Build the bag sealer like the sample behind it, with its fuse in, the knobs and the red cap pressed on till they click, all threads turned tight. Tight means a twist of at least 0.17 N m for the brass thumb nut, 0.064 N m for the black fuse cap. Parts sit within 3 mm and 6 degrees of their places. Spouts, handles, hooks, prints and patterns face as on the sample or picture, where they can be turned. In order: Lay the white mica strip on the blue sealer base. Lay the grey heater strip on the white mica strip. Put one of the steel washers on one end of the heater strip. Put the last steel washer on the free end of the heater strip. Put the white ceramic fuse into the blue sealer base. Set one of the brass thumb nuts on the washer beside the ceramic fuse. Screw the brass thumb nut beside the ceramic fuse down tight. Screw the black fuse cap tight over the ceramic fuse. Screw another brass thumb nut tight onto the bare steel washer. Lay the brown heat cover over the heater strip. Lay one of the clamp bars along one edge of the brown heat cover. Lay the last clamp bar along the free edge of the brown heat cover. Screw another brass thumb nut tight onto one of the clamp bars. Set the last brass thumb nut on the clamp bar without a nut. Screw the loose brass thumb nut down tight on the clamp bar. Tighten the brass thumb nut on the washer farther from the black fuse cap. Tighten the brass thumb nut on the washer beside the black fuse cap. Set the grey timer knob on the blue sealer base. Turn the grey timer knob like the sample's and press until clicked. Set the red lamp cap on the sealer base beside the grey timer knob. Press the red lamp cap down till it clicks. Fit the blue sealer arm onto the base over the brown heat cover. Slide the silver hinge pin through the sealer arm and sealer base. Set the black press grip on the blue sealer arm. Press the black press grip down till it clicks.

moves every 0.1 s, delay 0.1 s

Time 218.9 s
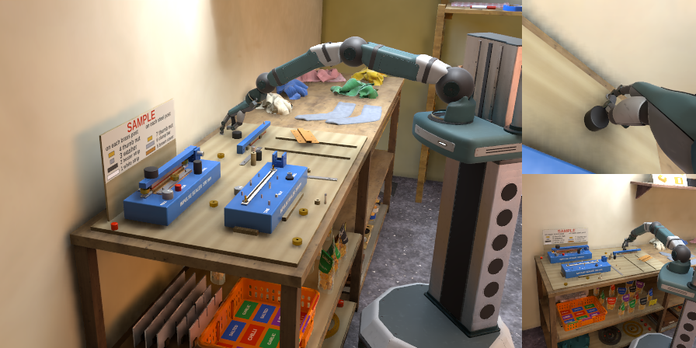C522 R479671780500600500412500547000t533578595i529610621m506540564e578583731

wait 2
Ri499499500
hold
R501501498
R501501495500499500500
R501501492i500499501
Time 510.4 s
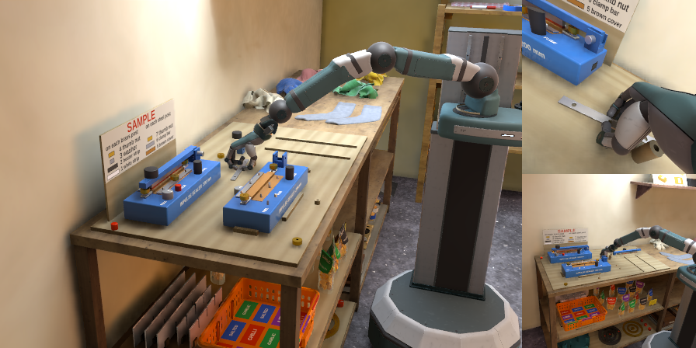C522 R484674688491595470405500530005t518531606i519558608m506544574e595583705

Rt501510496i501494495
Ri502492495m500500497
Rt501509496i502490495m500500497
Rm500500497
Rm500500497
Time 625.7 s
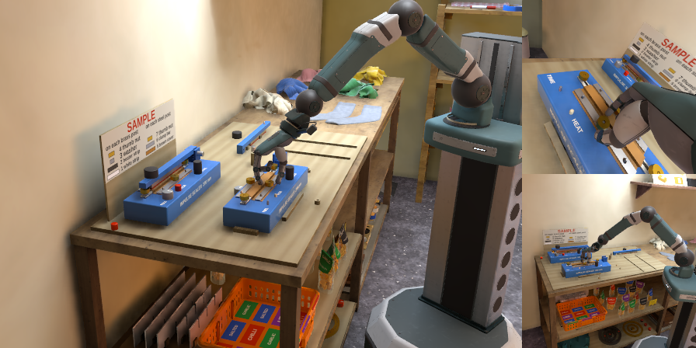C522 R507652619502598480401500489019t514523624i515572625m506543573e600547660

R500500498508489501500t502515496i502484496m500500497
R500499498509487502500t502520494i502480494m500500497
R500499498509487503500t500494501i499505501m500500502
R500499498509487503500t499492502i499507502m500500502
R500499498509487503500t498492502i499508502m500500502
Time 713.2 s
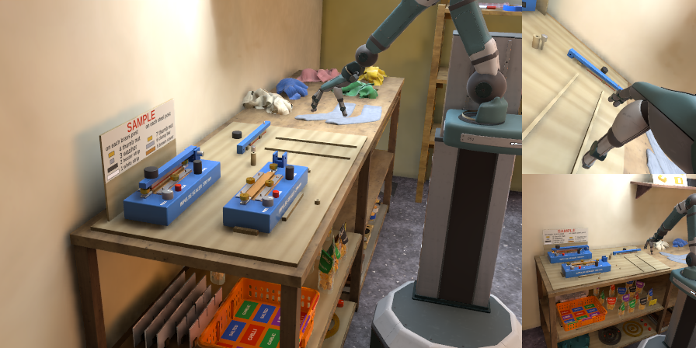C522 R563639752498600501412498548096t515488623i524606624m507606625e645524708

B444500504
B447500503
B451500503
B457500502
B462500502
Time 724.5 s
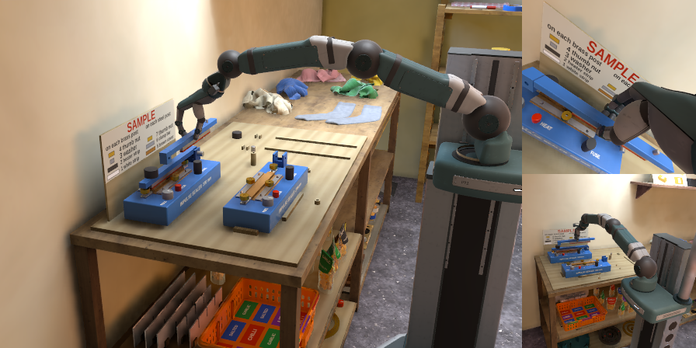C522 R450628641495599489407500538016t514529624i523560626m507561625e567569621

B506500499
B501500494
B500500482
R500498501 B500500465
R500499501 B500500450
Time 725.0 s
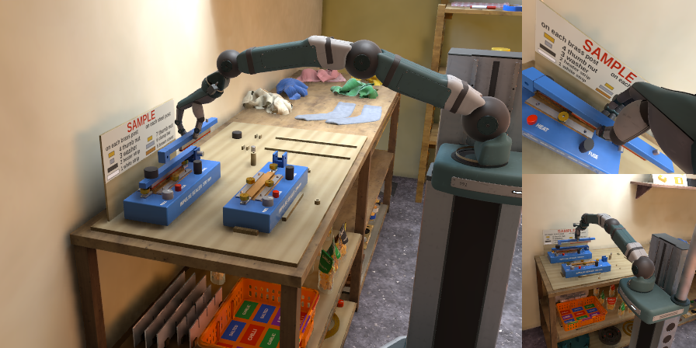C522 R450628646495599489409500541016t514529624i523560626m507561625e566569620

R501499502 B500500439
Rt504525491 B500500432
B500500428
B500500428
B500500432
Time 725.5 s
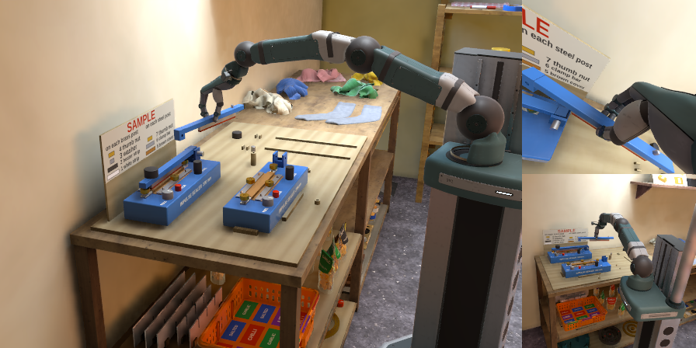C522 R463628692493599490421500561016t515529624i523560626m507561625e570569638

B500500439
B500500451
B500500464
R500499499 B500500480
hold
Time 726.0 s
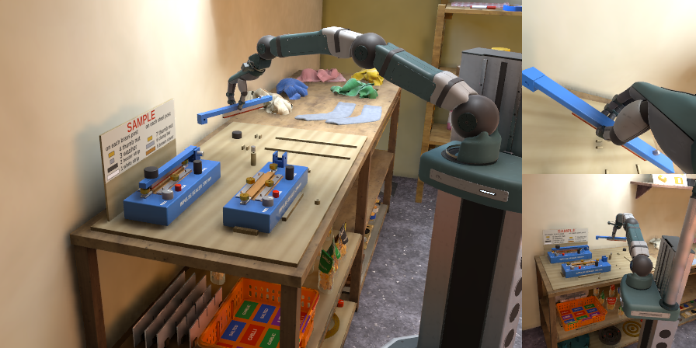C522 R481628725491599492434500575016t515529624i523560626m507561625e576569653

R499498498
R500498499
Ri498484494m499490496
hold
hold
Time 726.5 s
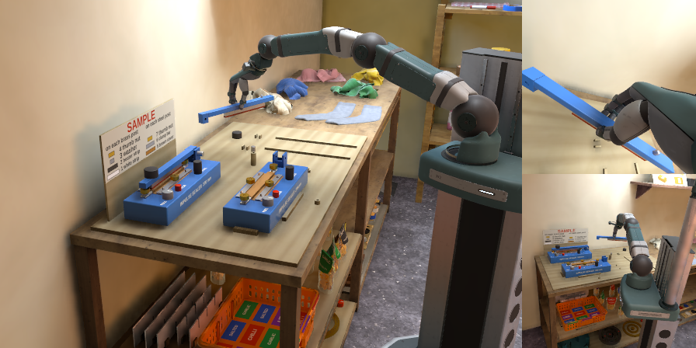C522 R481628725491599492434500575016t515529624i523560626m506561625e576569654

R501491497500498499500
R501485495501496497500
R501485491502493495500
R502492488502491493500
R502495485502488491500
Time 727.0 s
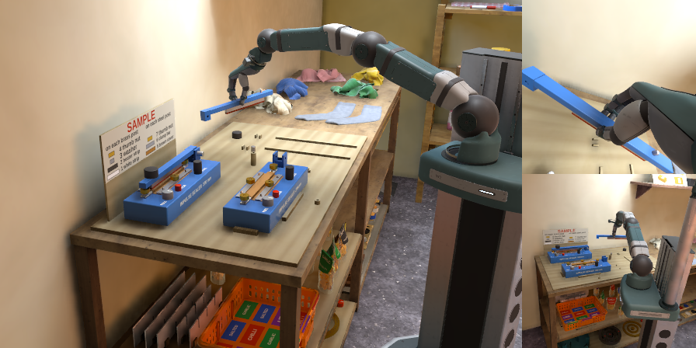C522 R482623723496600493429502570016t515529624i523560626m506561625e576568653

R502497483502486490500
R502499482502485490500
R502500482502485490500
R503500483502485491500
R503501482502485491500
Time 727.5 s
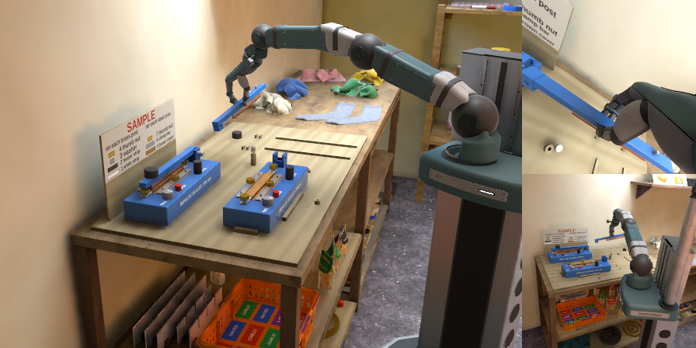C522 R484623714515599499414514550016t515529624i523560626m506561625e574569651

R503501482501485491500
R502502482501484491500
R502502482501484491500
R503503482501484491500
R504503482501484492500
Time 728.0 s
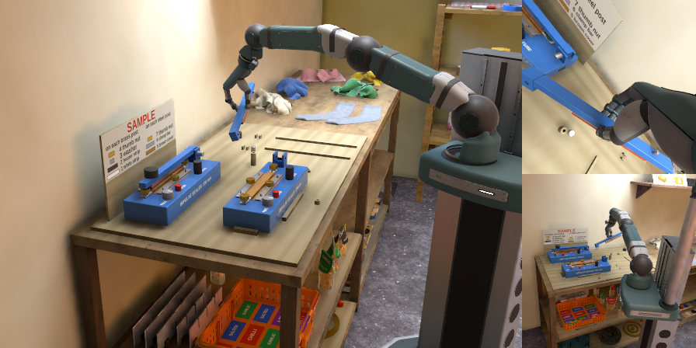C522 R486624706530595508407528524016t515529624i523560626m506561625e571570649

R504503482501484492500
R503502482500484492500
R503503482500484492500t504524492i498483493
R504503483500484492500
R504503482500484493500
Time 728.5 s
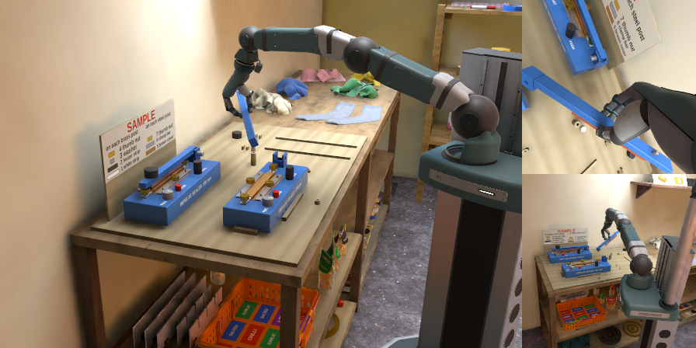C522 R488626697540590520409541497016t515529624i524560626m506561625e569571646

R504503482500484493500
R504503482499484493500
R504502483499483493500
R504502483499483493500
R504502483499484494500
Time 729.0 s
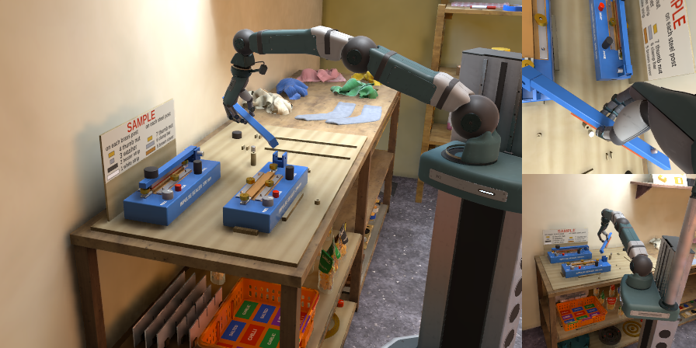C522 R490628688543585532420552470016t515529624i525559625m506561625e568570642

R504503482499484494500
R504503482498483494500
R505503483498483493500
R505503483498483494500
R505503483498484494500
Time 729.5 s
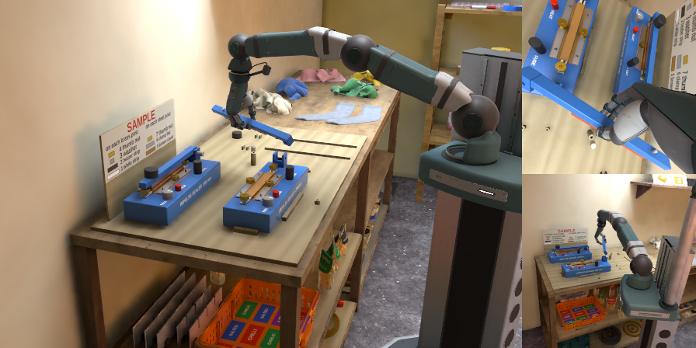C522 R492630680540581543439559446016t515529624i525559625m506561625e566568638

R505502483497484494500
R504502483497483494500
R504503483497483494500
R505502483497483495500
R505502483497483495500
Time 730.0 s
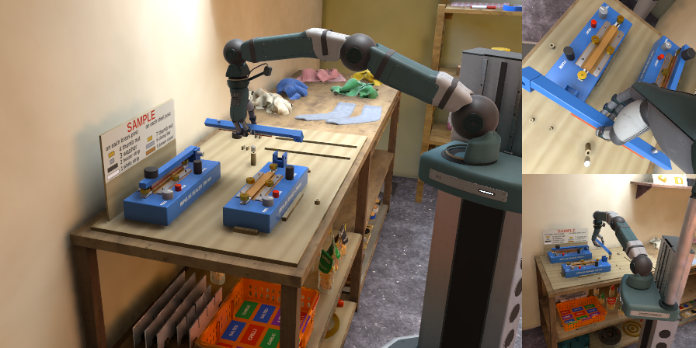C522 R494632671534579551465561428016t515529624i525559625m506561625e565567634

R505502483496484495500
R505503484496484494500
R505503484496484495500
R505503484496483495500
R505502484495483495500
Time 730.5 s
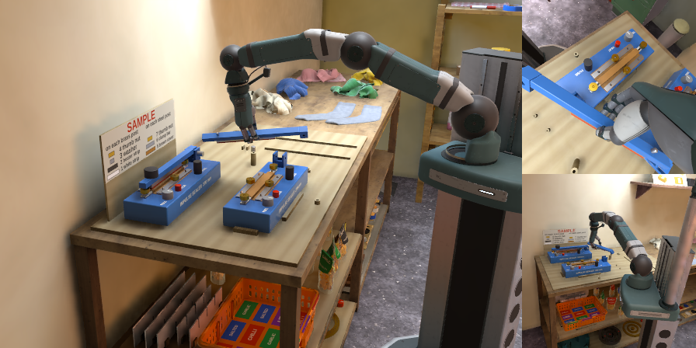C522 R496634663525580554495557418016t515529624i525559625m506561625e565565630

R505502484495484495500
R505502484495484495500
R505501484495484495500
R505501484494484495500
R505502484494484495500t505525492i496483493
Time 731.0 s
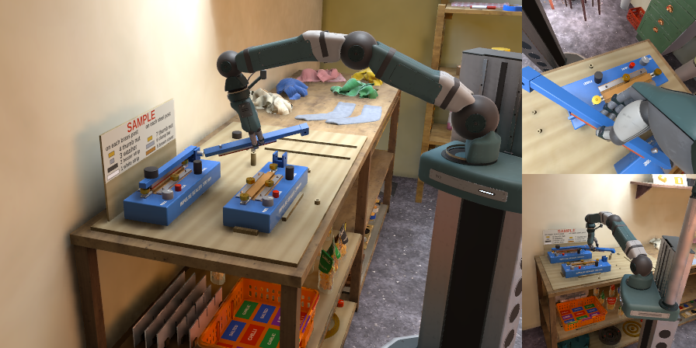C522 R498635654516583553525548416016t515529624i525559625m506561625e564564626

R505503485494484495500
R505502485493484495500
R505502484493484495500
R505502484493484495500
R505502485493485495500
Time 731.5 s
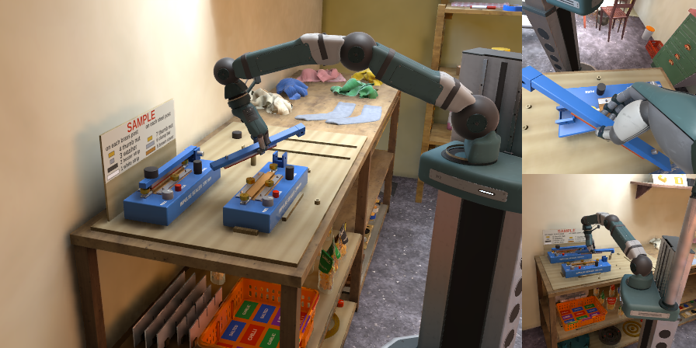C522 R500637646509588546554535423016t515529625i525559625m506561625e563564622

R505502485493485495500
R504502485492485495500
R504502485492485495500
R504502485492485495500
R505502485491485495500
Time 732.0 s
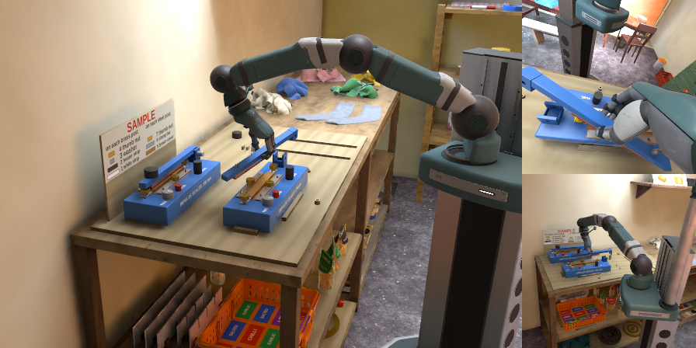C522 R502639637505593535576519438016t515529625i525559625m506561625e561565619

R505502485491485495500
R504502485491486495500
R503502486491487495500
R503502488492488496500
R503501489493490497500
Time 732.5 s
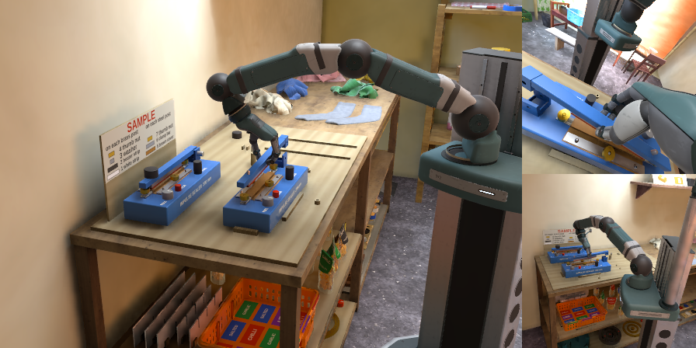C522 R504641629506597521591503458016t515529625i525559625m506561625e560568615

R502500494
R501500498499498499500
hold
R500499500500500500500
hold
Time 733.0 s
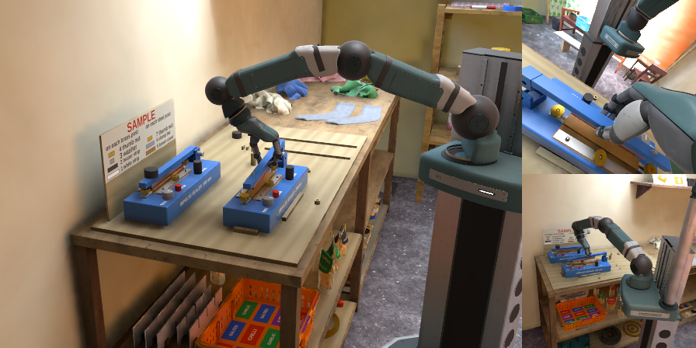C522 R505641627507598517594499465016t515529625i525559625m506561625e559568614

hold
R500498501
hold
hold
hold
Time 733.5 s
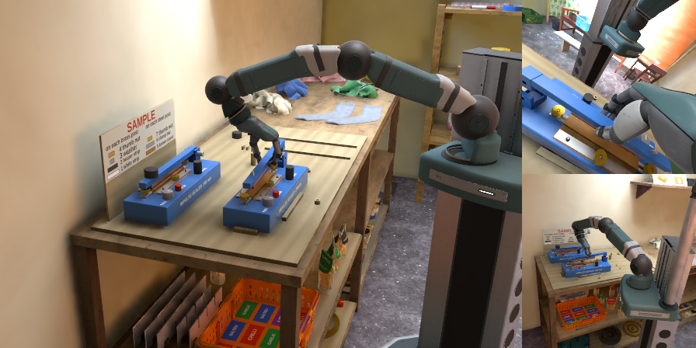C522 R505641627507598517594499465016t515529625i525559625m506561625e559568614

R499502499500500501500
R498506499
hold
hold
R500498500501501501500i496483492m500492496
hold
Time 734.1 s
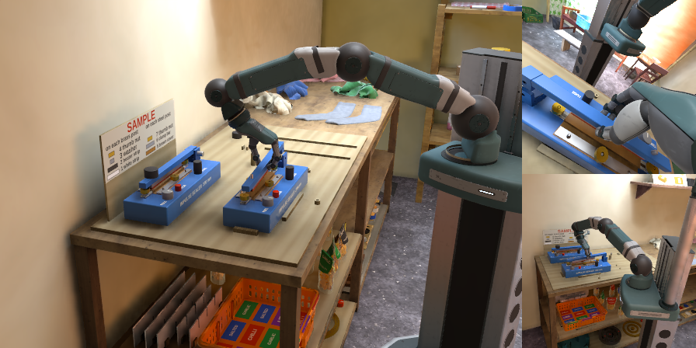C522 R504643627506598517594500465016t515529625i525559625m506561625e559569614

R500499500500500500500
hold
hold
R500491500
R500484500
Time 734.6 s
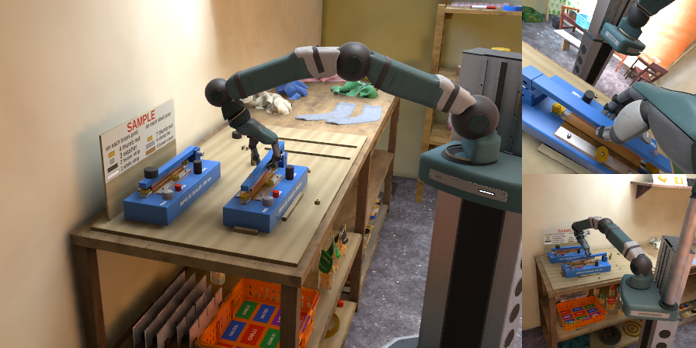C522 R504643627506598518593501464016t515528625i524559625m507560625e559569614

R501481500
R501483500
R500489500
hold
hold
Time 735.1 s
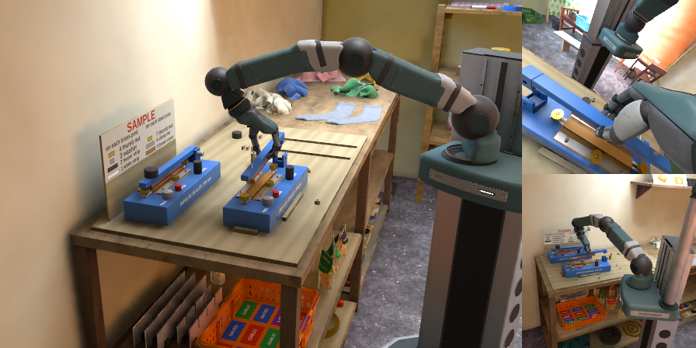C522 R504635627506598518593501464016t515528625i524559625m507560625e560566614

hold
hold
B500500508
B500500522
R500499498 B500500539
B500500552
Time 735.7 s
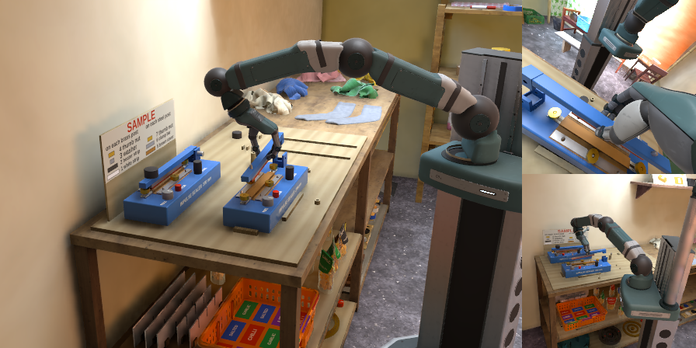C522 R504635623506598518594500467016t515528625i524559625m507560625e560567611

B500500562
R501498499 B500500569
R501498499 B500500572
B500500572
B500500567
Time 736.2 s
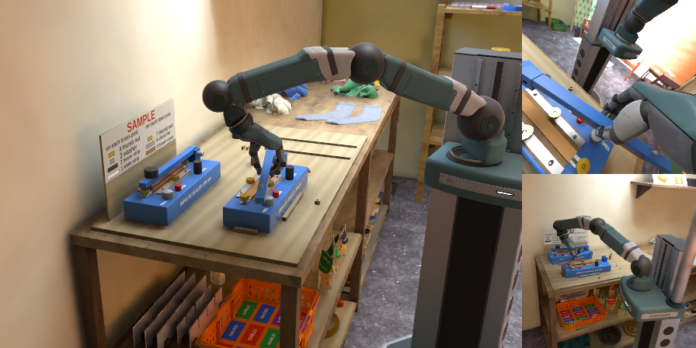C522 R506635590501598519599501489016t515528625i524559625m507560625e563566591

B500500559
Rt505526491i497484493m499493497 B500500547
B500500533
B500500517
R499499502 B505500505
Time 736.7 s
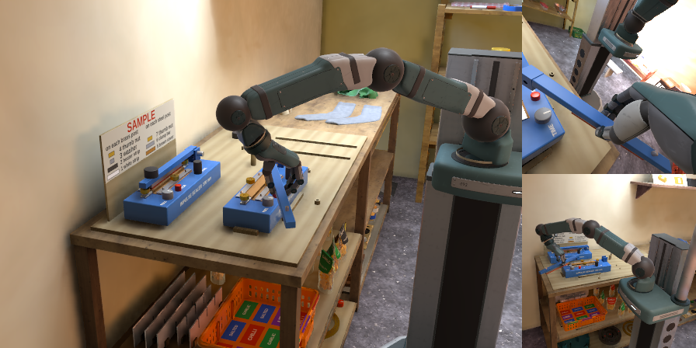C522 R514635562498598519600501509016t515528625i524559625m506560625e569566575

B517500499
B529500499
B531500499
B520500500
B507500495
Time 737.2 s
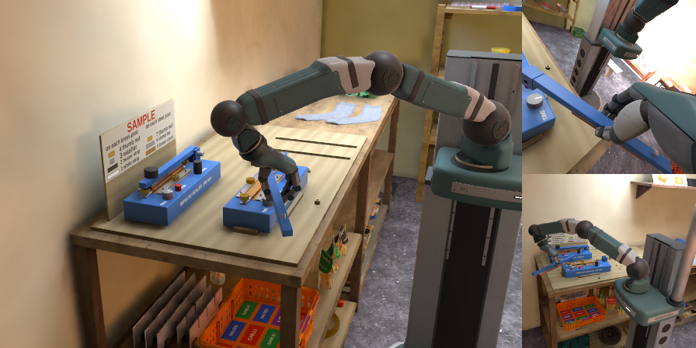C522 R510636551498598519600500510016t515528625i524559625m506560625e566566565

B499500484
B498500468
R499500501 B500500453
B501500441
R500499502 B500500433
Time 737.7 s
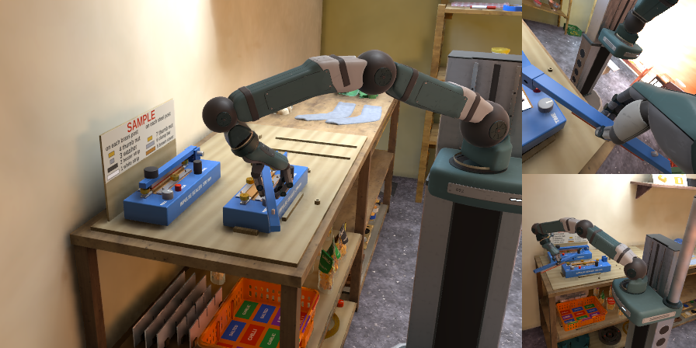C522 R506635562499598519600501501016t515528625i524559625m506560625e563566570

R500499502 B500500428
B500500428
B500500431
B500500439
B500500449
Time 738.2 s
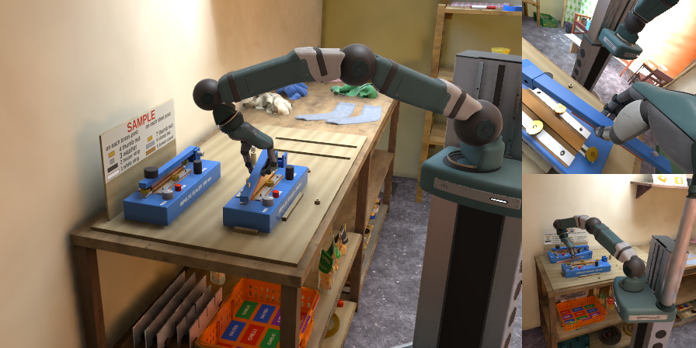C522 R500635599504598518597500476016t515528625i524559625m506560625e557567592

B500500463
R500499498 B500500477
hold
R500498497
hold
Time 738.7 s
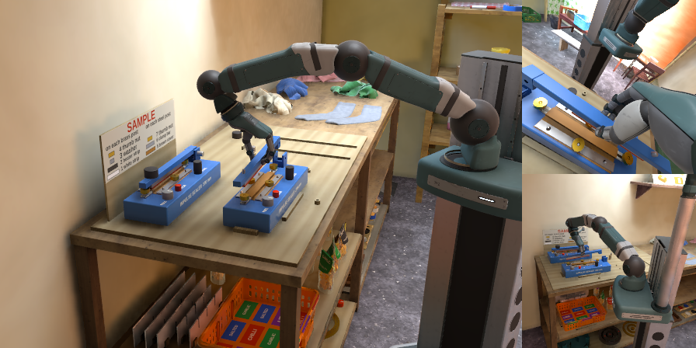C522 R500635616506598517593500464016t515528625i524559625m506560625e556567603

hold
hold
R504504512499501501500
R508510523497501503500
R511511528497501504500
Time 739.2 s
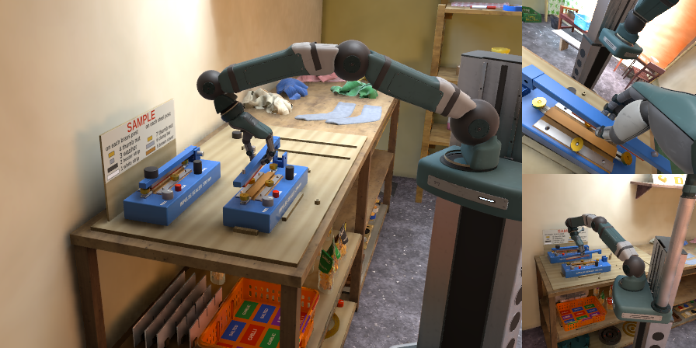C522 R501636617506598517593501464016t515528625i524559625m506560625e556566604

R510510524497501503500t504526491m500494498
R505505514
R501501504
R500499500
hold
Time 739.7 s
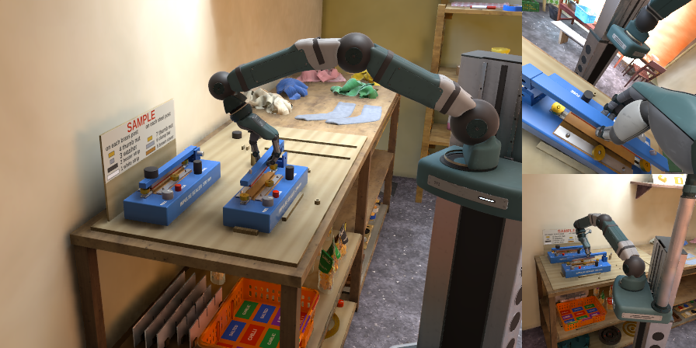C522 R504640627502599513593503463016t515529625i524559625m507561625e559563609

hold
R500502500501501500500
R500506500
R500508500501501500500
R500507500501501500500
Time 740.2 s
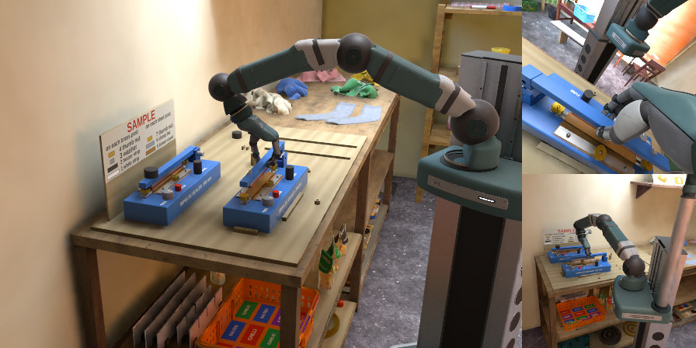C522 R504642627502599513592503462016t515529625i524559625m507561625e559563609

R500503500501501500500
R500500500
R500499500
R499500500
hold
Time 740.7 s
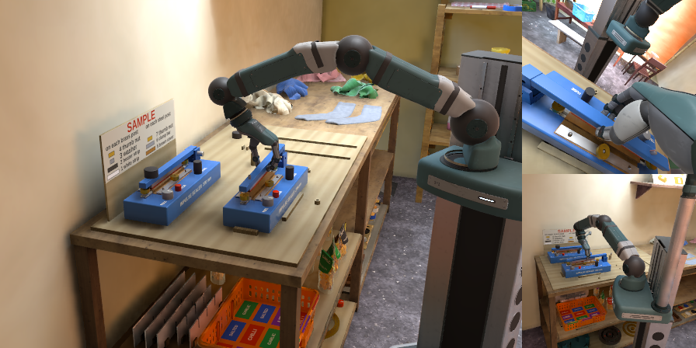C522 R504644627502599514592504461016t515529625i524559625m507561625e558564610

R501500500
hold
R502499500
R502499499
R501500499
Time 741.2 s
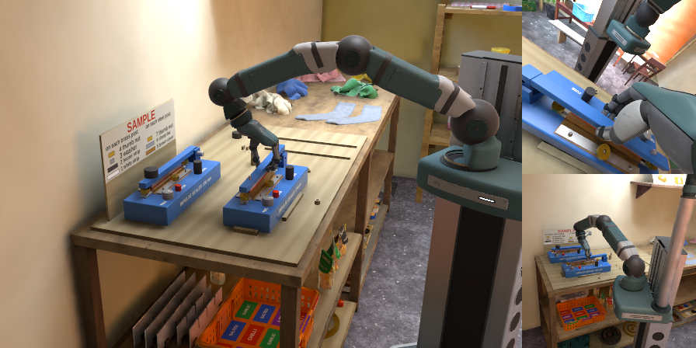C522 R504645627502599514592504461016t515529625i524559625m507561625e558564610

R500500500
R499501501
R499503501
R500505500
hold
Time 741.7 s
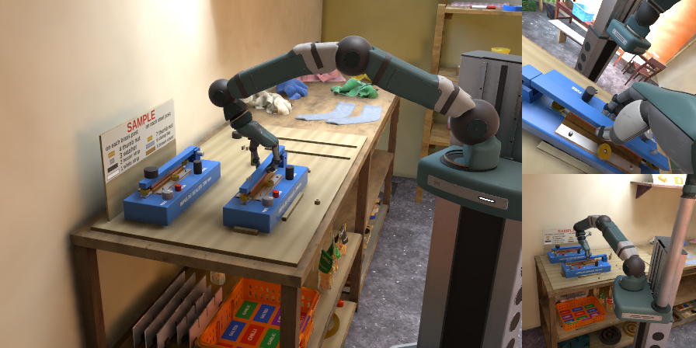C522 R504646627502599514592504461016t515529625i524559625m507561625e558565610

hold
hold
R500502499
R499504498
R499503499
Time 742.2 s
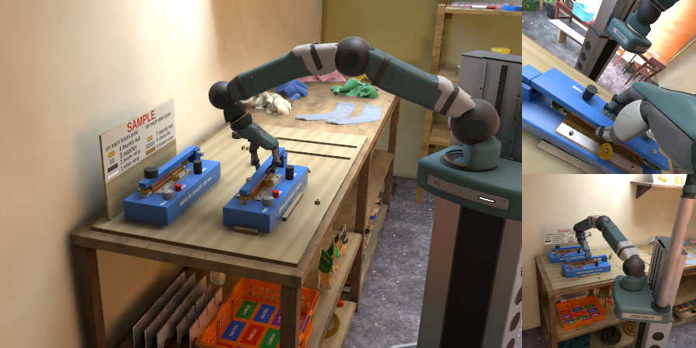C522 R504647627502599514592504461016t515529625i524559625m507561625e558565610

R500501499
hold
hold
R500499500
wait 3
R500500499t504522493i497486494
Rt502509498i499494498m500497499
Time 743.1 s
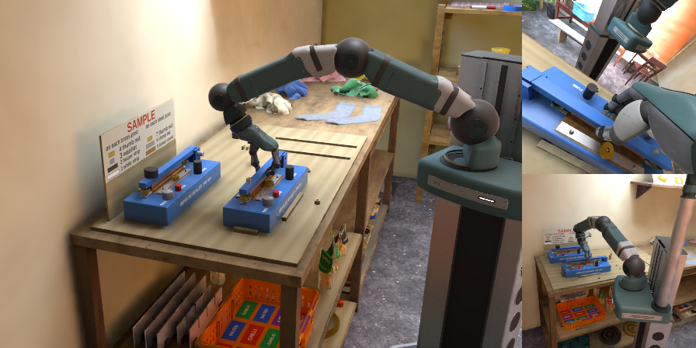C522 R504648627502599514592504461017t515528625i524559625m507561625e557566610

Rt500499500i500501500m500501500
Rt500497500i500503500m500503500
Rt500496500i500504500m500505500
R500501500t500493499i500510500m500509500
Rt500496499
R500500500t500499500
hold
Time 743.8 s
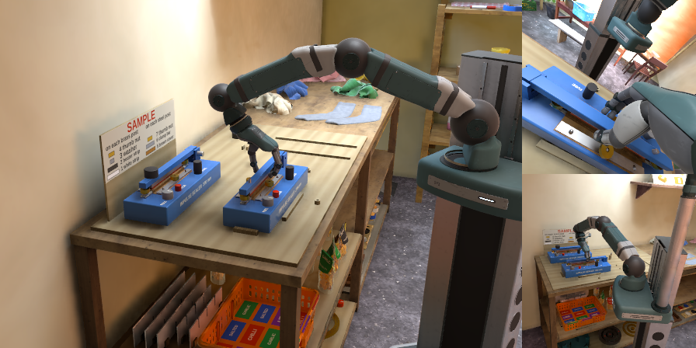C522 R504648626502599515592504461033t515521624i524569625m507570626e557566609

R500496500
R500491500t500501500
R500484500
R500480500
R500485500
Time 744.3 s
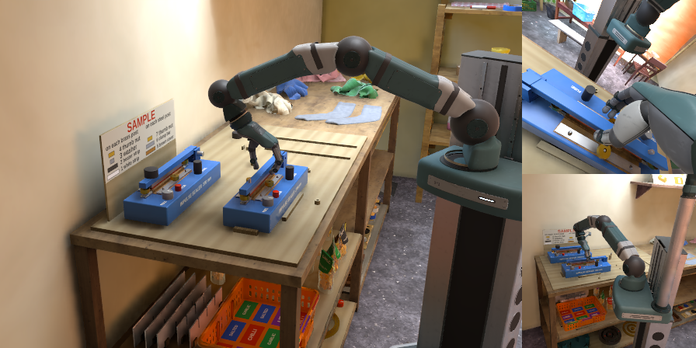C522 R504645626502599515592504461034t515522625i524571625m507571626e558565609

R501493500
hold
R500500500
hold
Rt500498500i500503501m499497499
Rt500489502i498514503m498485489
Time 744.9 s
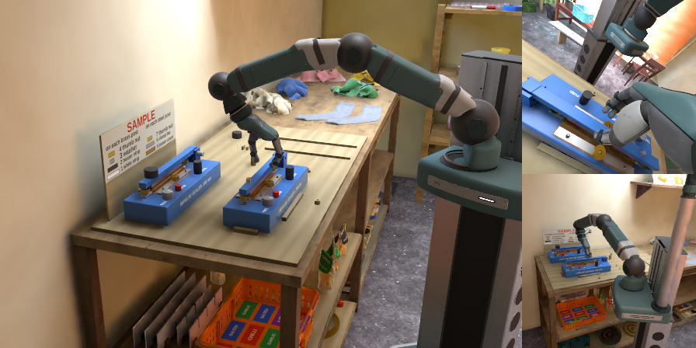C522 R504641627502599515592504461034t515523625i524571625m507571626e559563609

Rt500476501i496526501m498474471
Rt500471498i493528497m500478459
Rt500477497i493519496m501489464
Rm501499481
Ri498503499m501500492
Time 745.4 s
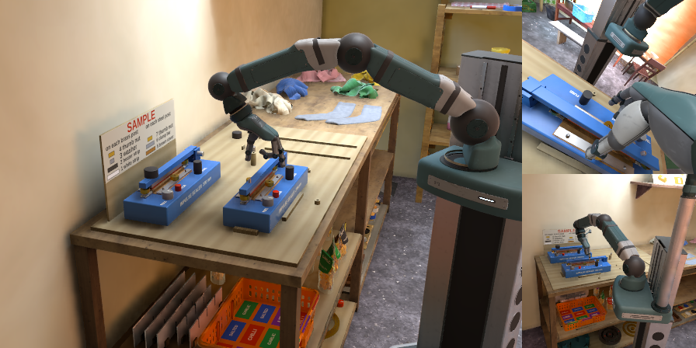C522 R504641627502599515592504461065t515493624i517603625m505544583e559563609

Rm500500497
R500499500t500506501i500497501
R500490502501502501500t500516501i500489501
R500478504503504503500i500489502
R500477509505507505500t500511500i500487500
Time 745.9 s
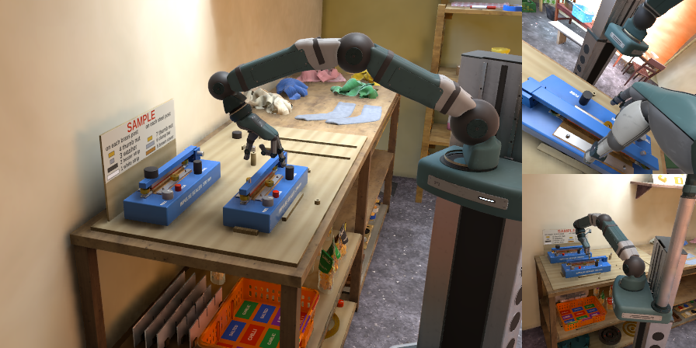C522 R504639627502599515591504460061t515496624i515600625m506544575e559562609

R500484513507511507500t500512500i500488500
R499492515508513507500t500514500i500489500
R498496515508513508500t500513500i500488500
R498500516508514508500t500510500i500488500
R499501516508514508500t500509500i500488500
